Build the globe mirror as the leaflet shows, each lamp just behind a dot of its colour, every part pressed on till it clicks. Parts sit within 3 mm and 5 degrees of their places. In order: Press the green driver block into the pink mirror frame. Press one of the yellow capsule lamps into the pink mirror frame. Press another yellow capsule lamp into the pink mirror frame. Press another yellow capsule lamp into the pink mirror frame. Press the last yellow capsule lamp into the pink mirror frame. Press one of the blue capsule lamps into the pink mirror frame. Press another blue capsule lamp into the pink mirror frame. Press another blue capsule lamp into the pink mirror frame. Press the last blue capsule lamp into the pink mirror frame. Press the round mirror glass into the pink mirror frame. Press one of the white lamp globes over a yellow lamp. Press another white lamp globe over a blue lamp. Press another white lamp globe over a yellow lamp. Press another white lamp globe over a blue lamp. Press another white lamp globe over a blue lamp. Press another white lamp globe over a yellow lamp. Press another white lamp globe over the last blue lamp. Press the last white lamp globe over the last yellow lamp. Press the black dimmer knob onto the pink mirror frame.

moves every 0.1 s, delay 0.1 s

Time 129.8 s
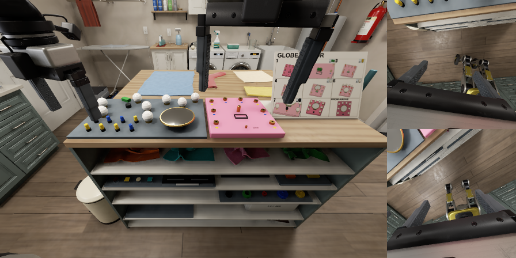C538 R515522301499600500594501466110e573481260 L433540318500600500594500466110e384492265 E519537

hold
R500497500 L500497500
R500491500e500491500 L500491500e500491500
R500483500e500482500 L500483500e500482500
R500477500e500478500 L500477500e500478500
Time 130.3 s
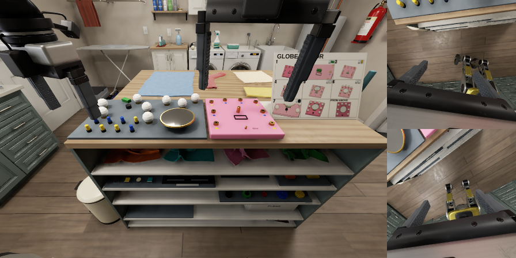C538 R515521301499600500594501466110e573482260 L433540318500600500594500466110e384493265 E519537

R500474500e499478500 L500475500e501477500
R500476500e499478500 L500476500e501478499
R500480500e500480500 L500480500e500480500
R500483500e501481500 L500482500e499481500
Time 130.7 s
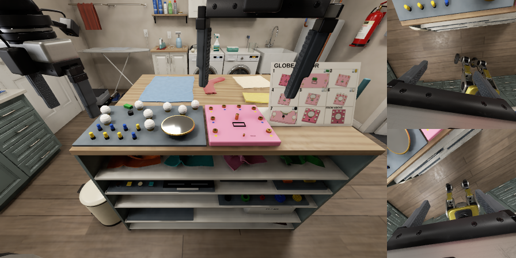C538 R515520301500600500594500466110e572482260 L433539318500600500594500466110e384492265 E519537

R500487500e502482501 L500487500e498483501
hold
hold
hold
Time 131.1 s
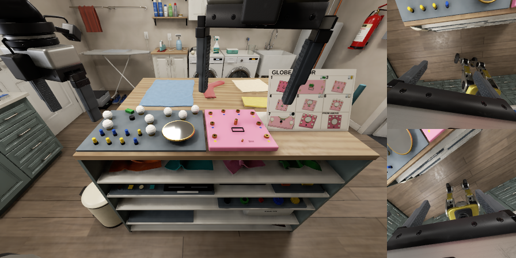C538 R515522301500600500594500466110e573481260 L433541318500600500594500466110e384492265 E519537

hold
hold
hold
B500500496
B500500493
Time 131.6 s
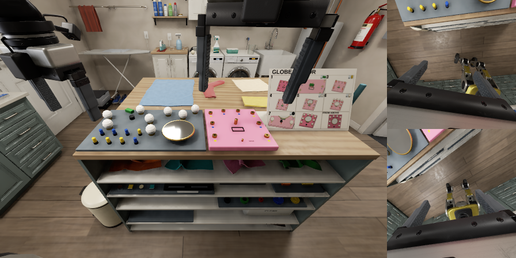C538 R515522301500600500594500466110e573481260 L433541318500600500594500466110e384492265 E519537

B500500495
B505500498
B516500500
B529500500
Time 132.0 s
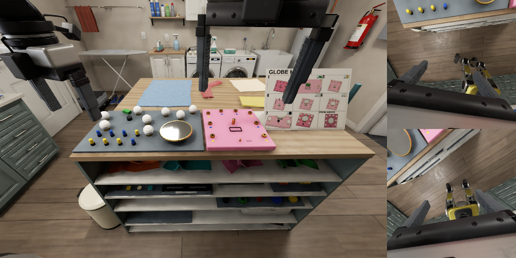C537 R515522301500600500594500466110e573481261 L433540318500600501594500466110e384492266 E519537

B541500500
B550500500
B557500500
B561500500
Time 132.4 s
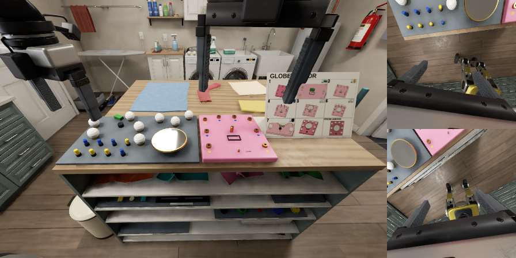C538 R515522301500600500594500466110e572481257 L433540318500600500594500466110e383492262 E519537

B561500500
B559500501
B554500501
B546500500
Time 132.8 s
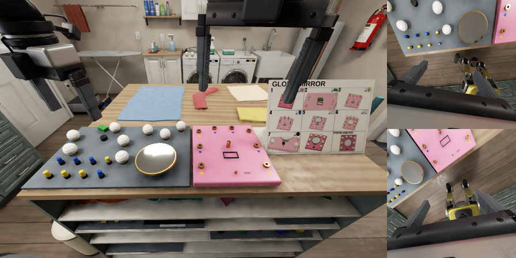C538 R515522301499600500594500466110e572481257 L433541318500600500594500466110e383492262 E519537

B536500500
B524500500
B511500500
B502500493
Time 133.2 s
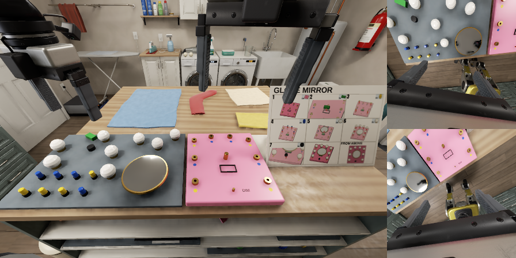C538 R515522301499600500594500466110e573481259 L433541318500600500594500466110e384492264 E519537

B499500479
B499500468
B500500469
L501500501 B501500482
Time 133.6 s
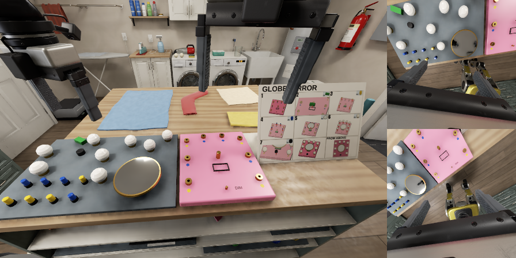C538 R515522301499600500594500466110e572481261 L433540318500600500594500466110e383492264 E519537

L499500500
hold
hold
hold
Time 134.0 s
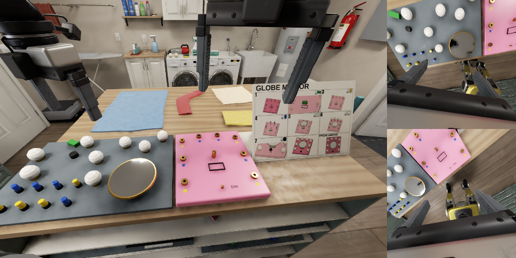C538 R515522301499600500594500466110e573481260 L433541318500600500594500466110e384492265 E519537

hold
E510507
E527517
E538524
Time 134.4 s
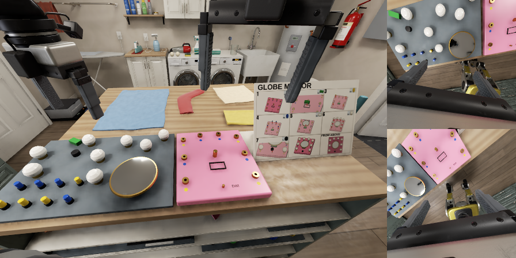C539 R516522301499600500593500464110e574481259 L435540320500600500593500464110e385491268 E521538

E532520
hold
hold
hold
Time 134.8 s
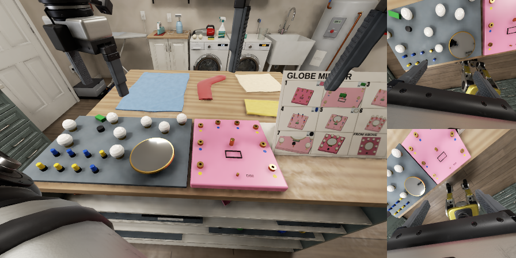C543 R525520298500600500588500452110e577479249 L447538328500600500588500453110e391490283 E528543

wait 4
L499500501
L497499504501498499500
L494499508501494497500
L489499513502491496500
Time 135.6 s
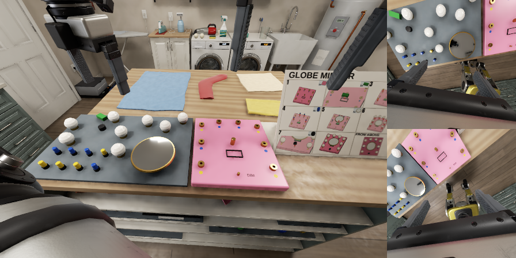C543 R526520298499600500588501452110e577479249 L446538329501600501589499455110e390491282 E528543

L484499518503489495500
L481500521503486494500
L477502524503484493500
L472504526502482493500e488522499
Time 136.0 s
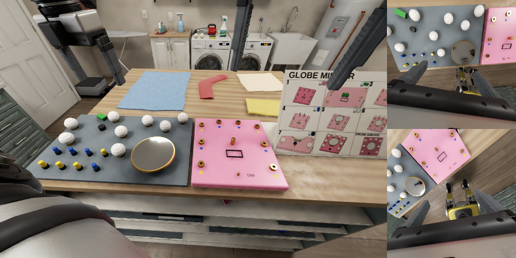C543 R526520298499600500588501452110e577479249 L440538336508600505595494469110e387495281 E528543

L468508528502480492500e488526501
L466513529501478492500e490526502
L465518529500478493500e492527504
L465524529499478494500e494529508
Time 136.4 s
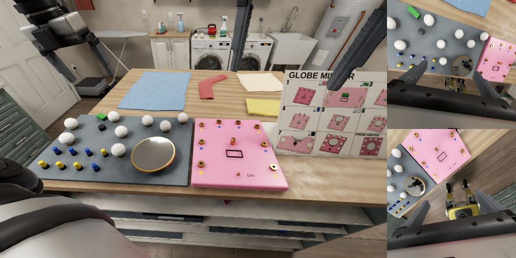C543 R526520298499600500588501452110e577479249 L425543350519597512598480503110e381509282 E528543

L466529529498478494500e496529510
L468533528496478496500e499528513
L472536526495479498500e502526516
L476537525495481499500e504523517
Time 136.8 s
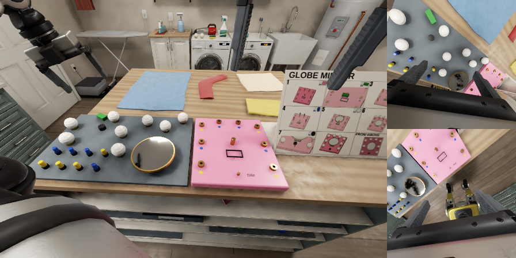C543 R526520298499600500588501452110e577479249 L412554361523596514591473532110e380519286 E528543

L479536524495482501500e506520518
L481534522495483503500e508516520
L484530521495485505500
L486525520496486507500
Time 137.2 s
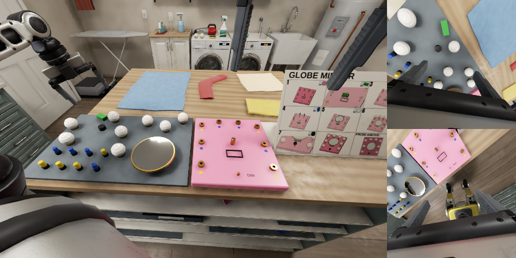C543 R526520298499600500588501452110e577479249 L401571373518598512577479561110e385529297 E528543

Re500500501 L486520519497487508500e513505519
L486513518498488509500e512500518
Re501500500 L484508519499488510500e514497519
L486504516499490510500e513497516
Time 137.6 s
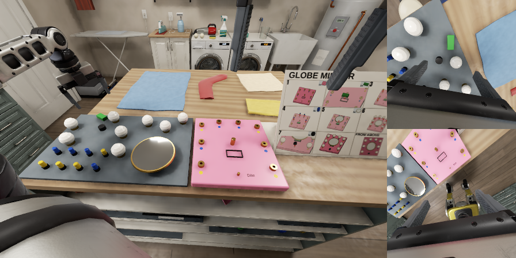C543 R526520298500600500588500452110e577479249 L396579380506599510567489573110e389531303 E528543

Re500500500 L487499512500492509500e510496512
L488497510500493508500e510496509
L489495508501494507500e508496507
L492496506501496505500e506495505
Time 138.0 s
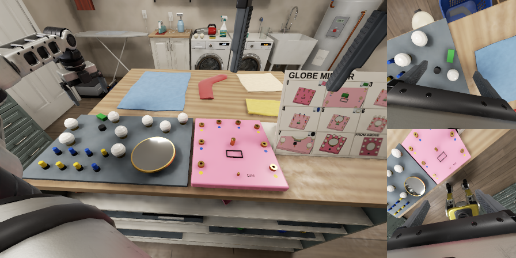C543 R526520298499600500588500452110e577479249 L390579386492599509557498582110e395529310 E528543

L495497504501497504500
L498497503
L499499501
hold
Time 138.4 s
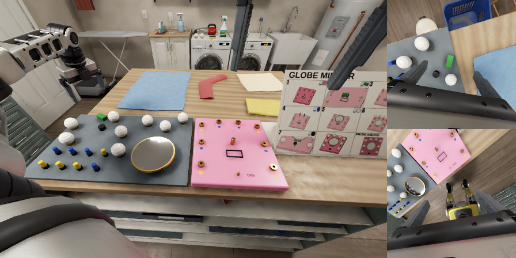C543 R526520298499600500588501452110e577479249 L388577388485598509553500585110e396528311 E528543

hold
R501501499 L500502500500500500460
R507506494 L500508500500500500460
R515511489500501500500 L499517500500500500460
R525518482501503500500 L500528500500500500466
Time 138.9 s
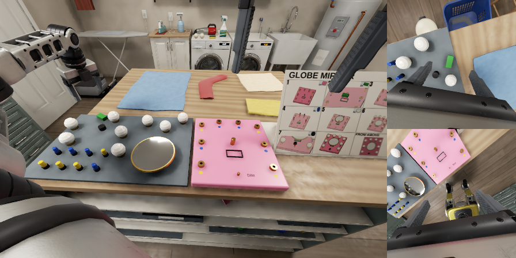C543 R527521297500600500588500452110e579480248 L388579388485598509553500585074e396528311 E528543

R533524476502505499500e535507474 L500535500
R537526473502506499500e536508469 L500534500
R537526472501507499500e534511467 L500530500
R537527472501508499500 L500522500
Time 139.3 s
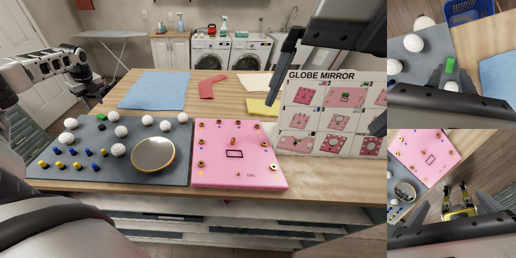C543 R540531287501600503584501446110e593483238 L387593388485598509553500585040e397531312 E528543

R538528472502508498500 L500514500
R538528472502507498500 L500506500
R538527472501507498500e525522461
R538527472501507498500e522524458 L500500500
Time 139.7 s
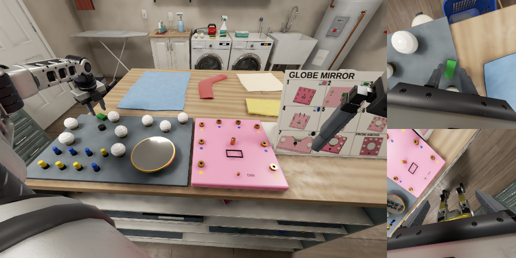C543 R557543274503600506578501437110e607491222 L387600388485598509553500585040e398533312 E528543

R538527472501507498500e519529457
R538527471501507498500e516533455
R538527472501507498500e511535454
R538528472501508498500
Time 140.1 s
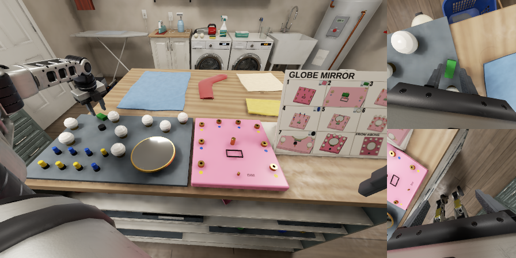C543 R574556262506600507570501429110e616505202 L387600388485599509553500585040e397533312 E528543

R538528472501508497500
R538527472501507497500
R538527472501507497500
R538527472501507497500
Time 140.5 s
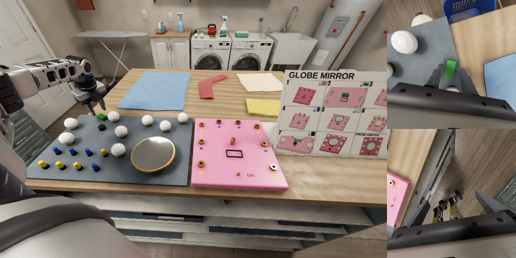C543 R591568249510599509561500421110e616523180 L387600388485599509553500585040e397533312 E528543

R538527472501507498500
R535525475501506498500e475532465
R529521479e478524474
R520516486500501499500e485515484
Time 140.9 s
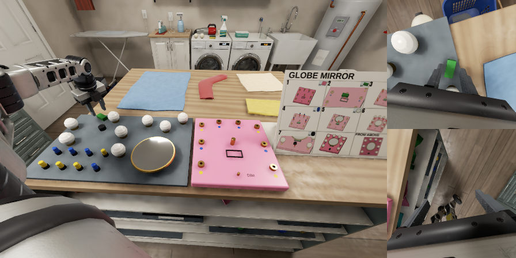C543 R606580237514599509553501415110e606540161 L387600388485598509553500585040e398533312 E528543

R512512492
R506506497
hold
hold
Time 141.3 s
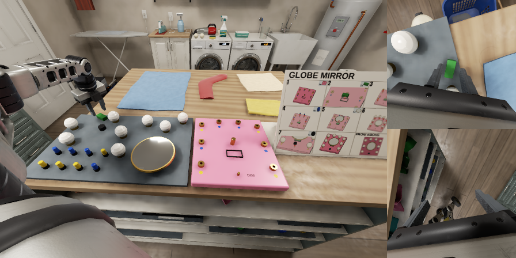C543 R612586232515599509552500415110e601544156 L387600388485598509553500585040e397533312 E528543

L501501499500499500500
L502503497
L502506497500499500500
L501509498
